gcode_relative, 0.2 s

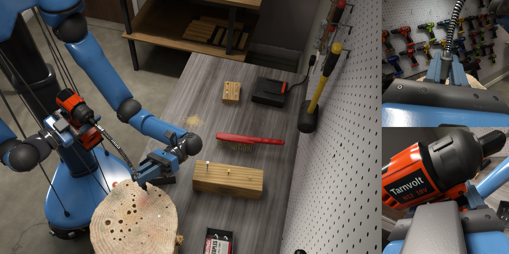R 411 177 433, -42 91 0, 82 38 -43, 67. L 638 244 332, 33 -92 23, -83 -40 -40, 21. Base. Camera 1134 203 1214, -55 24 -80, 42 91 -2

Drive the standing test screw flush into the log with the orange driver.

T1 G91 G1 X-27.2 Y-8.7 Z6.5 A-1.1 B1.6 C0.0 S64.2
T2 G91 G1 X-16.9 Y-4.0 Z6.2 A3.6 B-7.4 C-0.1 S0.0
